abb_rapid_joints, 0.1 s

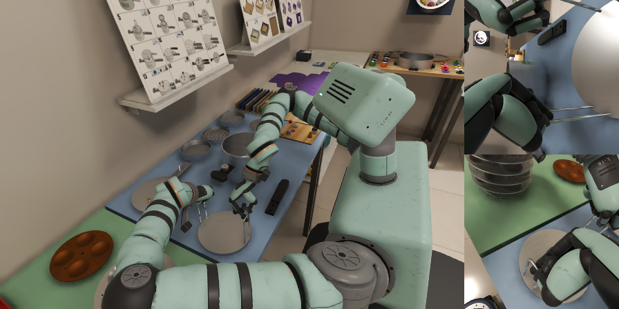R joints 105 48 -79 127 -120 69 -106, 364 47 106, -43 25 -87, 86 42 -30, 0, tips 17 37 68, 14 41 105, 5 37 63. L joints 101 66 -88 109 -64 35 90, 522 49 106, 47 -28 -84, 43 90 -5, 0, tips 18 -37 67, 15 -40 104, 5 -37 63. Torso joints 165. Base. Camera 115 512 685, 43 -71 -56, -87 -49 -5
T_ROB_R: MoveAbsJ [105.4,47.8,-78.5,127.0,-120.3,68.8,-106.3], vmax, fine, tool0;
T_ROB_R: g_MoveTo 0.0;
T_ROB_R: Set_thumb [17.5,37.4,67.7];
T_ROB_R: Set_index [14.4,41.1,104.9];
T_ROB_R: Set_middle [4.8,36.5,62.8];
T_ROB_L: MoveAbsJ [101.5,65.7,-87.6,108.9,-64.4,35.3,90.1], vmax, fine, tool0;
T_ROB_L: g_MoveTo 0.0;
T_ROB_L: Set_thumb [17.8,-37.4,67.4];
T_ROB_L: Set_index [14.5,-39.8,104.3];
T_ROB_L: Set_middle [5.0,-36.9,62.7];
Set_torso [164.9];
Set_base [0.0,0.0,0.0];

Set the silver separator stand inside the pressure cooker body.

T_ROB_R: MoveAbsJ [105.7,48.0,-78.3,127.0,-119.8,68.9,-106.6], vmax, fine, tool0;
T_ROB_R: Set_thumb [18.3,38.1,68.3];
T_ROB_R: Set_index [14.8,40.4,104.7];
T_ROB_R: Set_middle [4.8,36.2,63.2];
T_ROB_L: MoveAbsJ [101.8,65.9,-87.5,109.0,-64.3,35.6,90.2], vmax, fine, tool0;
T_ROB_L: Set_thumb [17.8,-37.5,68.1];
T_ROB_L: Set_index [14.5,-40.7,104.3];
T_ROB_L: Set_middle [5.0,-36.8,62.6];
